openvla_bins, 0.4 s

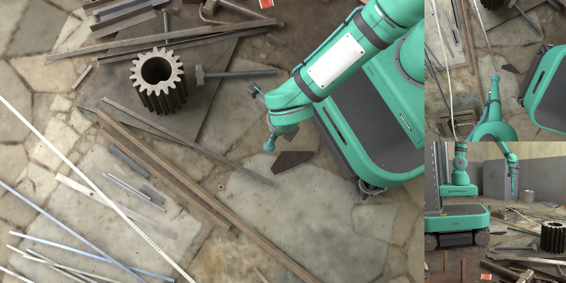R 154 14 1148, 0 29 96, 59 -77 23, 40. Camera 1481, -4 -30 -95

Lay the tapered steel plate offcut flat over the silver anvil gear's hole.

162 132 197 125 130 128 255
